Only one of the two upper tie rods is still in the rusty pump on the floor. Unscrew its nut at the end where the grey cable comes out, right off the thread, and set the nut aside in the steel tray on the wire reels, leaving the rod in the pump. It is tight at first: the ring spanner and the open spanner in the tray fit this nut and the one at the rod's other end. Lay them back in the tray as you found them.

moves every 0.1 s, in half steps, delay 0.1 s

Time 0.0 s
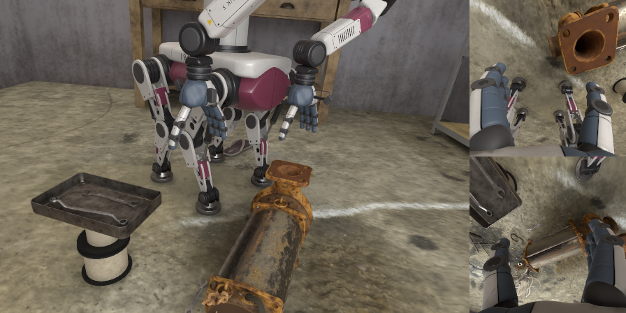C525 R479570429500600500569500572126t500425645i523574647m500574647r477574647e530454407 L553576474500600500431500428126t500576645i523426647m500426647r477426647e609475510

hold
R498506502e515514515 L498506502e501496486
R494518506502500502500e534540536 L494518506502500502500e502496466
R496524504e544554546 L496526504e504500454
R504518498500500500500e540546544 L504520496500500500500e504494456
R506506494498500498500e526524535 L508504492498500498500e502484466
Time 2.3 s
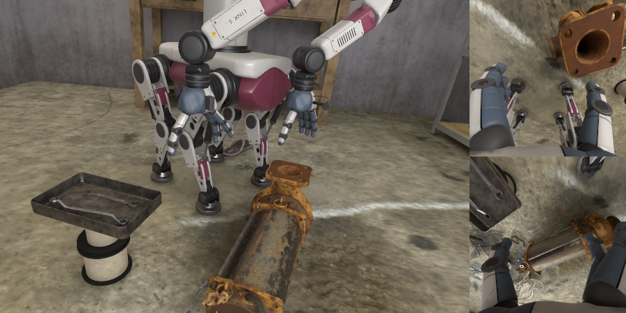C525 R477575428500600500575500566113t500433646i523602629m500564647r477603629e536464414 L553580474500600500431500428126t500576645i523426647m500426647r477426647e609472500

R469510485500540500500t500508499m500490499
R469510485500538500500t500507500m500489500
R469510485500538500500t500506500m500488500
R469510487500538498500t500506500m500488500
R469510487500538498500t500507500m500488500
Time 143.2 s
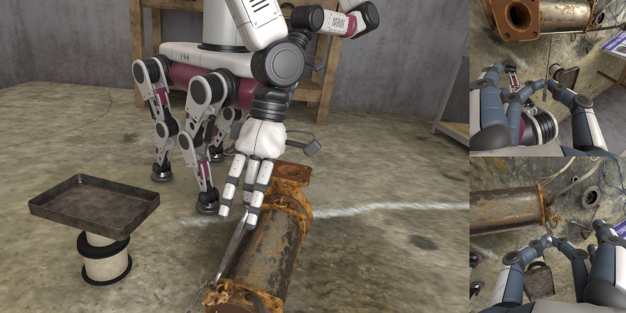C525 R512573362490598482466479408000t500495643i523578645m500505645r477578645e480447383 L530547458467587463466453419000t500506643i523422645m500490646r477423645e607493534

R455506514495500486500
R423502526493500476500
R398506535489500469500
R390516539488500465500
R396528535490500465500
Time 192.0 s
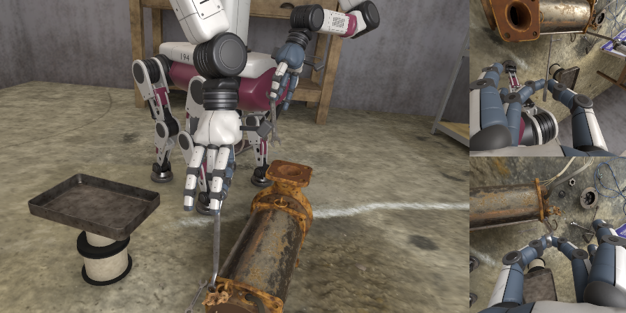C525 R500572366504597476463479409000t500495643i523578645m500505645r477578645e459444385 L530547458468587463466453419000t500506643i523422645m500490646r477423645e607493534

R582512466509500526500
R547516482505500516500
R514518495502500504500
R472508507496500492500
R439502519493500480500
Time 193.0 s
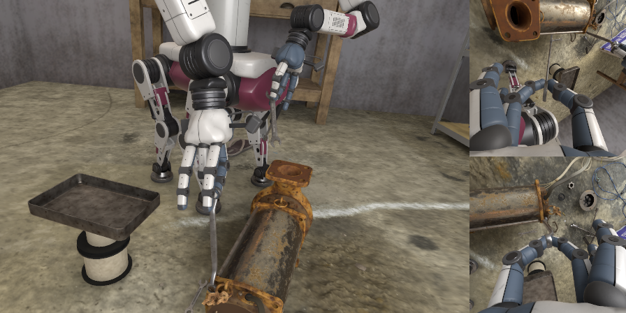C525 R490573370518594470460479411000t500495642i523578645m500505645r477578645e447446390 L530547458467587463466453419000t500506643i523422645m500490646r477423645e607493534

R421548524491500474500
R429552521493500476500
R437554519493500476500
R441562519493500476500
R445568519491500476500e504574540
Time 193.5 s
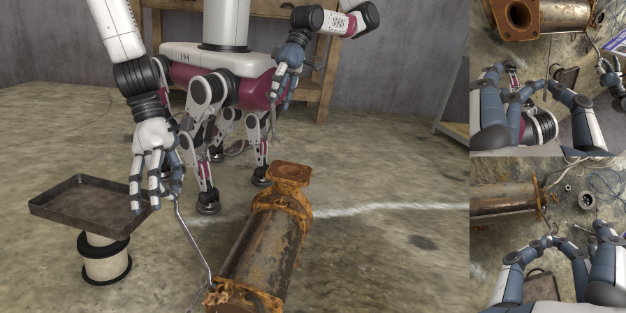C525 R472580375537585463456481412000t500495642i523578645m500505645r477578645e434452400 L530547458467587463466453419000t500506643i523422645m500490646r477423645e607493534

R453570518491500474500
R463568516493500474500
R477558513495500480500
R496536506498500490500
R508516500
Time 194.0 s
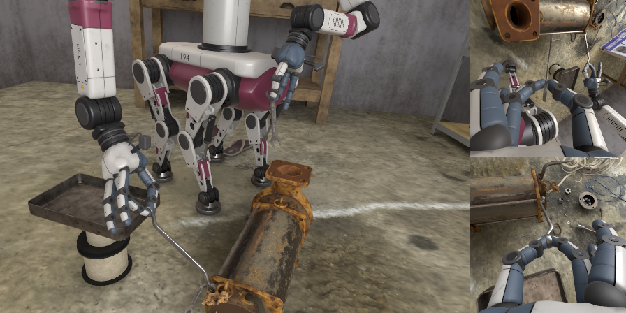C525 R460594380553573457452484414000t500495642i523578645m500505645r477578645e436472412 L530547458467587463466453419000t500506643i523422645m500490646r477423645e607493534

hold
hold
R506504500
R502496500502498502500
R516476493506498510500
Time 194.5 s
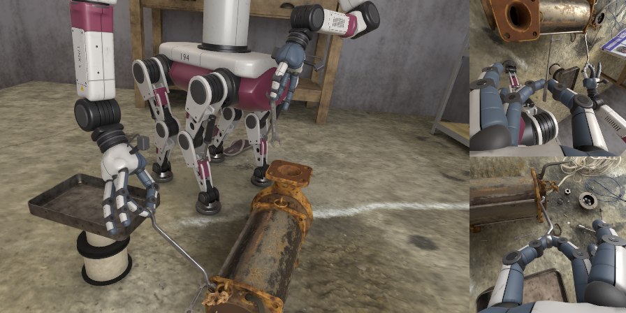C525 R460594380554572457452484414000t500495643i523578645m500505645r477578645e437473412 L530547458467587463466453419000t500506643i523422645m500490646r477423645e607493534

R535454486509500520500
R551444480511500527500
R561444479511500527500
R567446477511498525500
R569454477511498523500
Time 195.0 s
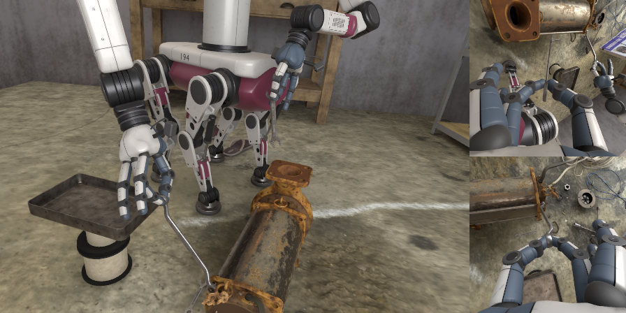C525 R471581376536586463455481413000t500495642i523578645m500505646r477578645e433454401 L530547458467587463466453419000t500506643i523422645m500490646r477423645e607493534

R569462477511498523500
R571466477509500522500
R577472474509500524500
R583478470511498527500
R594484466513498529500
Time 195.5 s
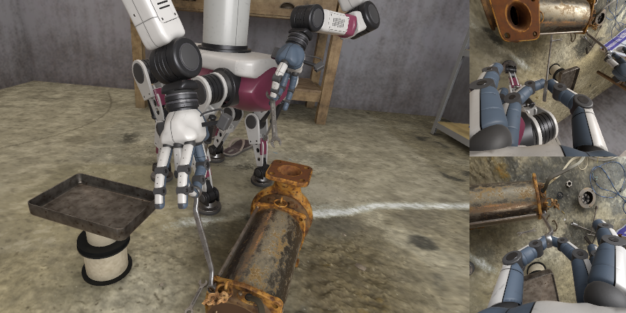C525 R487573370518594470459479411000t500495643i523578645m500505646r477578645e442447392 L530547458468587463466453419000t500506643i523422645m500490646r477423645e607493534

R602494463514500533500
R604502461514500535500
R594510462511500531500
R571514473509500522500
R535518488
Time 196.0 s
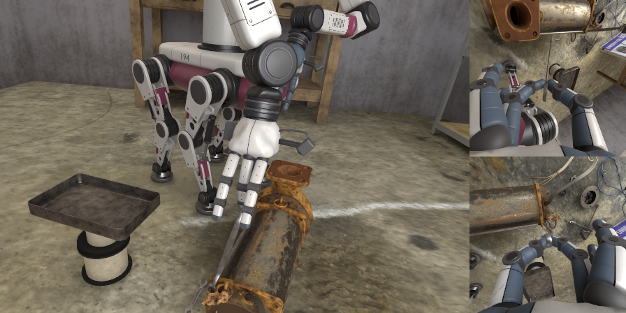C525 R512574361489598482466479408000t500495643i523578645m500505645r477578645e484446382 L530547458467587463466453419000t500506643i523422645m500490646r477423645e607493533

R496514502500500498500
R457504514495500486500
R425500525491500478500
R400504535490500467500
R390514541490500463500
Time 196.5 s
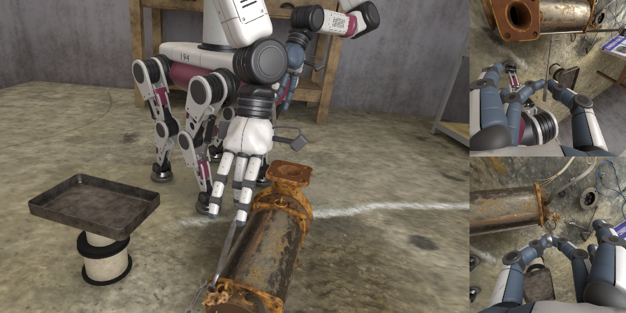C525 R505572364499597477464478409000t500495642i523578645m500505645r477578645e476444382 L530547458467587463466453419000t500506643i523422645m500490646r477423645e607493534

R394526537490500465500
R402534531489500469500
R415542528491500472500
R427548523493500474500
R435550521493500478500
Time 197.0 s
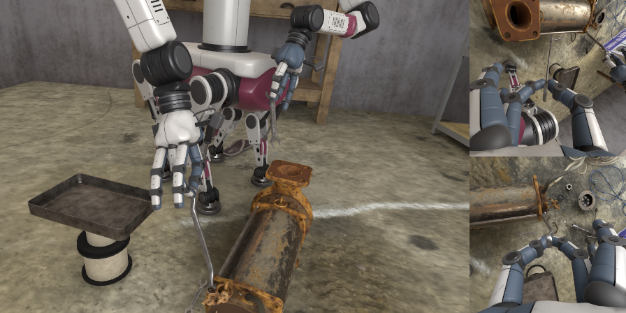C525 R482575372527590467458480411000t500495642i523578645m500505645r477578645e441448394 L530547458467587463466453419000t500506643i523422645m500490646r477423645e607493534

R439556519493500478500
R445562519493500476500
R451564520493500476500
R457566518493500476500
R463568514493500476500
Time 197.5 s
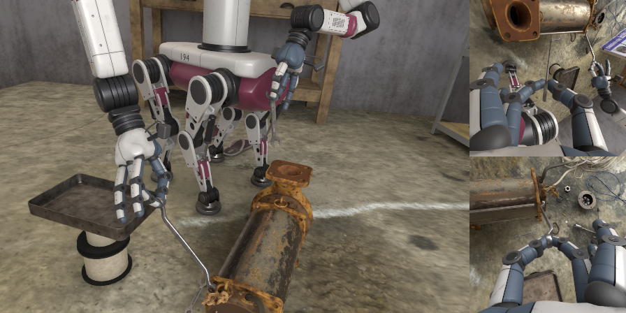C525 R465587378545580460454482413000t500495642i523578645m500505645r477578645e432460405 L530547458467587463466453419000t500506643i523422645m500490646r477423645e607493534

R475550513497500480500
R490520510
R508488498502500506500
R527462489505500518500
R545446482509500524500
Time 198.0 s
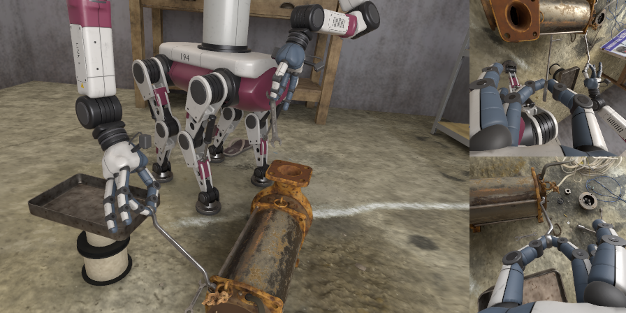C525 R462590379550576458453483414000t500495643i523578645m500505645r477578645e434467409 L530547458468587463466453419000t500506643i523422645m500490646r477423645e607493534

R555444481511500525500
R561446479511498525500
R565452477511498525500
R567458477511498523500e532456455
R569464477511500521500
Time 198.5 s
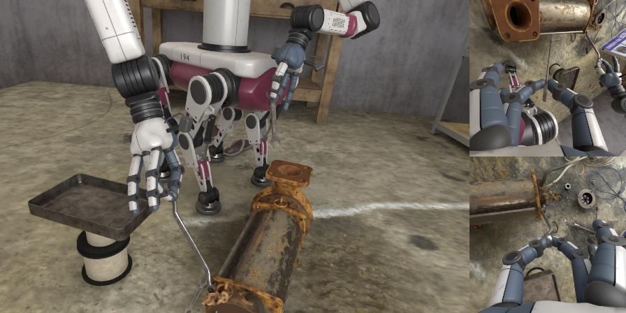C525 R475579375532588465457481412000t500495643i523578645m500505646r477578645e433452401 L530547458468587463466453419000t500506643i523422645m500490646r477423645e607493534

R571470473509500522500
R579476474511498527500
R585480470511498529500
R596490462513500531500e626490450
R604498457514500535500e656496457
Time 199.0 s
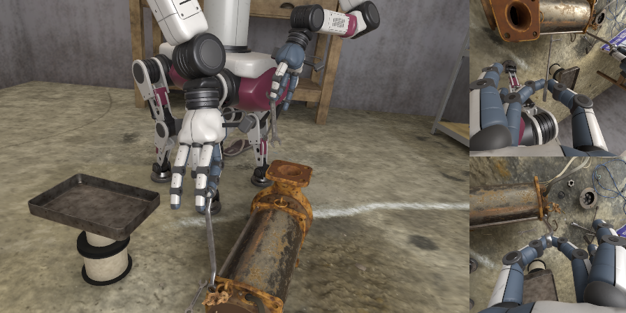C525 R497572367508596475462480410000t500495643i523578645m500505645r477578645e457444385 L530547458468587463466453419000t500506643i523422645m500490646r477423645e607493534

R600506459512498535500e659504475
R584512466509498528500
R551516480505500516500
R518518493
R476508507496500492500
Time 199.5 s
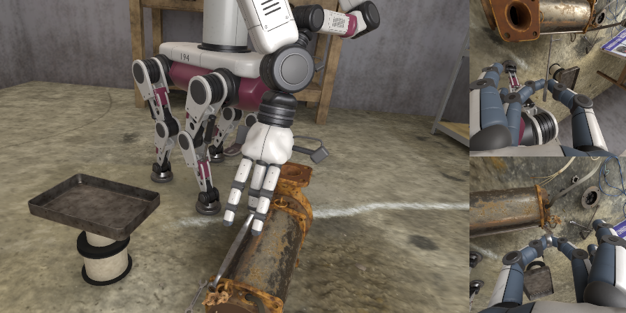C525 R514574360488598482466479408000t500495643i523578645m500505645r477578645e484447383 L530547458467587463466453419000t500506643i523422645m500490646r477423645e607493534

R441500519493500482500
R411502530491500472500
R394508537490500465500
R390520539488502465500
R396530533490502467500
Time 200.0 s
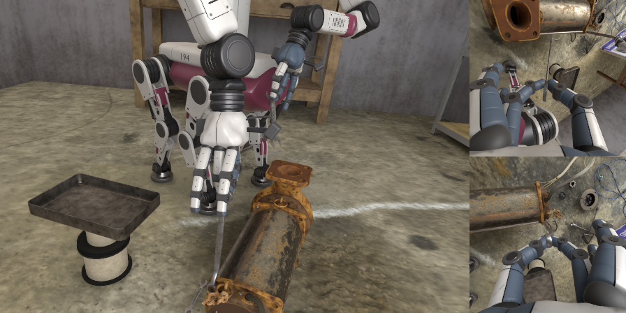C525 R497572367510596474462479410000t500495642i523578645m500505645r477578645e462444384 L530547458467587463466453419000t500506643i523422645m500490646r477423645e607493534

R407538528491500472500
R419546524491500474500
R431550521491500476500
R437552521493500478500
R441558517493500478500
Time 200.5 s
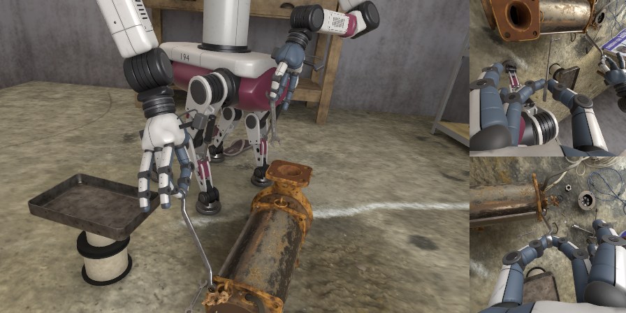C525 R475579375534587464456481412000t500495642i523578645m500505645r477578645e434452400 L530547458467587463466453419000t500506643i523422645m500490646r477423645e607493534

R445564517493500476500e498568540
R451566518493500476500
R461568516493500476500
R469562515493500478500
R481536511497500486500
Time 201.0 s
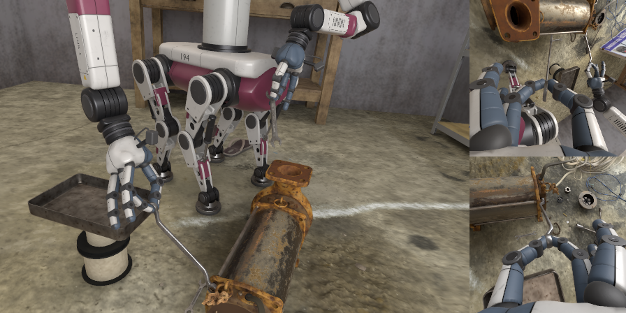C525 R461591379551576458453484413000t500495642i523578645m500505645r477578645e434466409 L530547458467587463466453419000t500506643i523422645m500490646r477423645e607493534

R496506504500500498500
R516476493505500512500
R537454486509500522500
R551444480509500524500
R559444479511500527500
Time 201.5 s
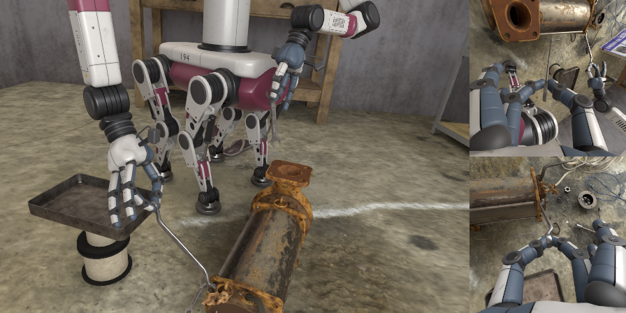C525 R464587378546579459453482413000t500495643i523578645m500505645r477578645e434464408 L530547458467587463466453419000t500506643i523422645m500490646r477423645e607493534

R565448477511498525500
R569454477511498523500
R569462477509498522500e540460454
R569466477509500522500
R575472473511500525500
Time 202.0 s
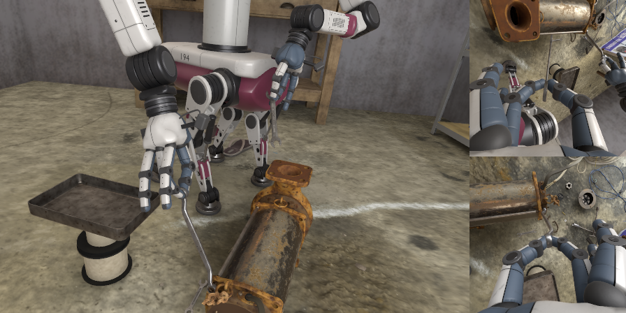C525 R482575372525591468458480411000t500495643i523578645m500505646r477578645e439447394 L530547458467587463466453419000t500506643i523422645m500490646r477423645e607493534

R582478470511500527500
R594486466513498531500
R602496461514498535500
R604502459512500535500
R590510462511500531500
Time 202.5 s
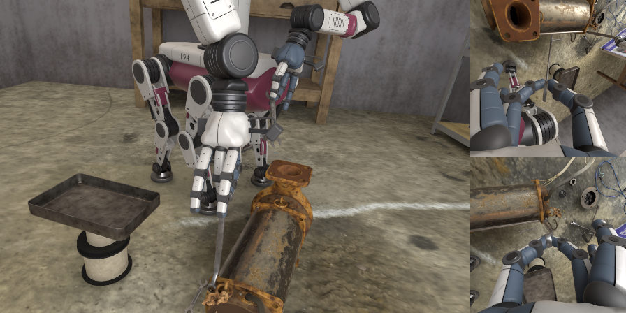C525 R503572365501597478464480409000t500495643i523578645m500505645r477578645e463444384 L530547458467587463466453419000t500506643i523422645m500490646r477423645e607493534

R565510473507500522500
R535504486504500510500
R512500495
hold
hold
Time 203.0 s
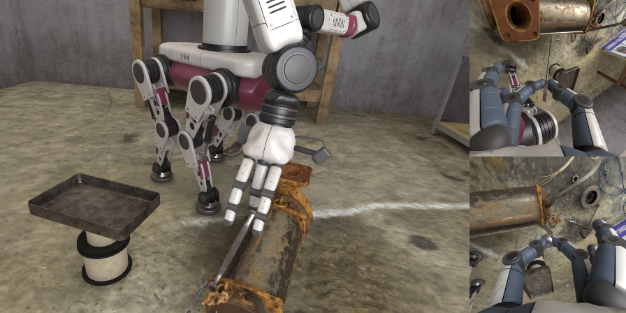C525 R514574360488598483466479408000t500495643i523578645m500505645r477578645e487445382 L530547458467587463466453419000t500506643i523422645m500490646r477423645e607493534

R498508500
R492514504498500496500
R467506510496500490500
R435500521493500480500
R404504534489500469500
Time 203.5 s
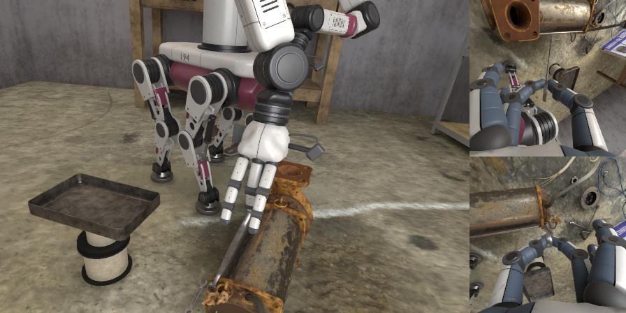C525 R511573361493598480465479409000t500495643i523578645m500505645r477578645e485445382 L530547458467587463466453419000t500506643i523422645m500490646r477423645e607493533

R390510541490500465500
R390522539490500465500
R398534533490500467500
R409542530491500472500
R421548524493500476500
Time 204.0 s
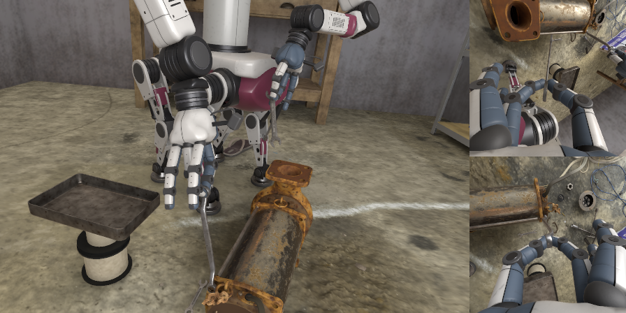C525 R487573371522592469459480411000t500495642i523578645m500505645r477578645e447446390 L530547458467587463466453419000t500506643i523422645m500490646r477423645e607493534

R431552521493500478500
R437556521493500476500
R439564519493500476500
R445568519491500476500e506574540
R455570518491502474500
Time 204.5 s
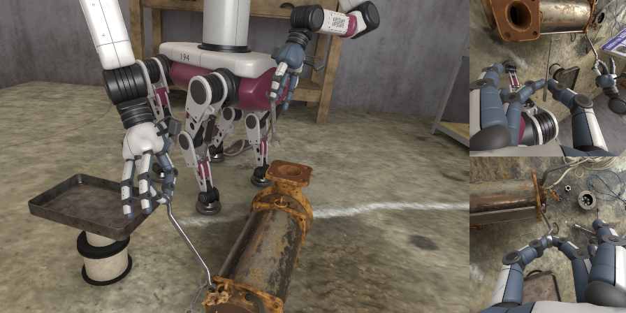C525 R467585377543581461455482413000t500495642i523578645m500505645r477578645e433459405 L530547458467587463466453419000t500506643i523422645m500490646r477423645e607493534

R463570516493500474500
R473554515495500482500
R486524509498500492500
R504492498502500504500
R525466489507500516500
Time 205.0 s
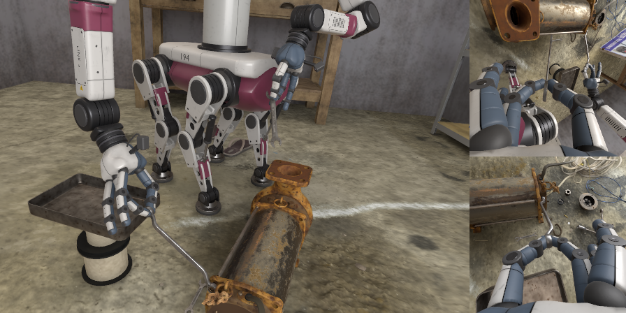C525 R460594380554572457452484413000t500495643i523578645m500505645r477578645e437473412 L530547458467587463466453419000t500506643i523422645m500490646r477423645e607493534

R543448482509500524500
R555444479511500527500
R561446479511500527500
R567452477511498525500
R569458477511498523500
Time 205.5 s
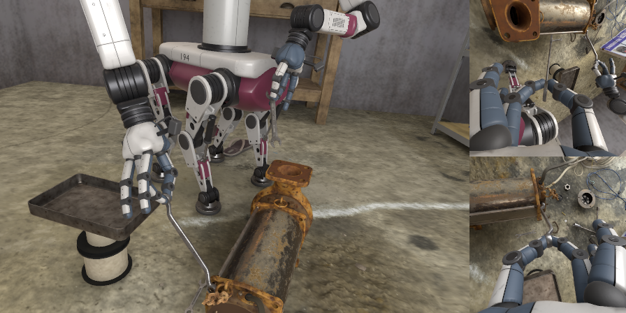C525 R473580375534587464456481412000t500495642i523578645m500505646r477578645e434452400 L530547458467587463466453419000t500506643i523422645m500490646r477423645e607493534

R569464477509500522500
R571470475509500524500
R579476474511500527500
R585480470513498527500
R596490464513498531500
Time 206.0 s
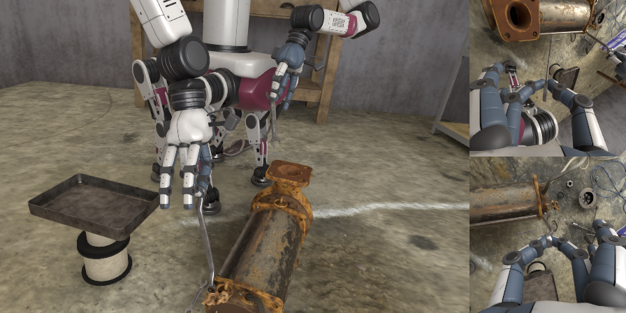C525 R490573369516594471460480411000t500495643i523578645m500505646r477578645e445446391 L530547458468587463466453419000t500506643i523422645m500490646r477423645e607493534

R604498459512500535500
R600506461512500535500
R584512466511500529500
R551516480507500516500
R516518493
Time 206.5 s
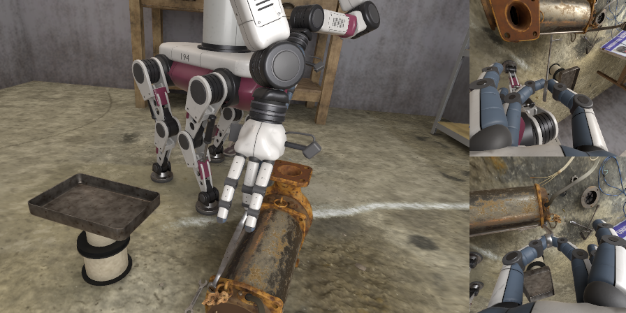C525 R513574361490598482466480408000t500495643i523578645m500505645r477578645e482445382 L530547458467587463466453419000t500506643i523422645m500490646r477423645e607493533

R476510507496500494500
R441502519493500482500e418490496
R409502530489500471500e364494504
R392508537488500465500e333508524
R390520539490500465500
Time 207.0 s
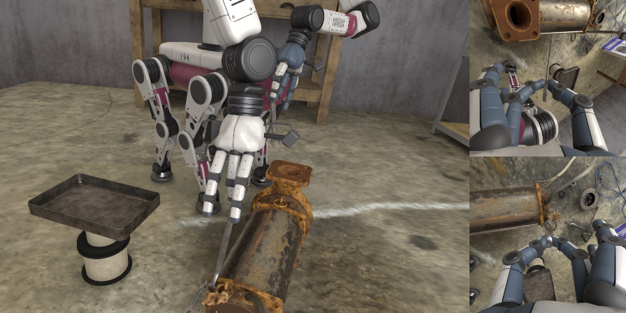C525 R503572365503597476463479409000t500495642i523578645m500505645r477578645e472444382 L530547458467587463466453419000t500506643i523422645m500490646r477423645e607493534

R396530533490500467500
R407538530491500472500
R419546524491500474500
R431550521493500476500
R437552521493500478500
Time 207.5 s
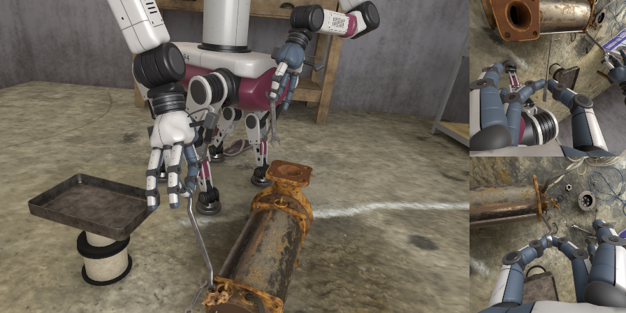C525 R478577373531588465458480412000t500495642i523578645m500505645r477578645e436450398 L530547458467587463466453419000t500506643i523422645m500490646r477423645e607493534

R441560519493502478500
R445564517493502476500e500568540
R451566518493500476500e514578539
R459568516493500476500e528590543
R467564516493500478500e532594552
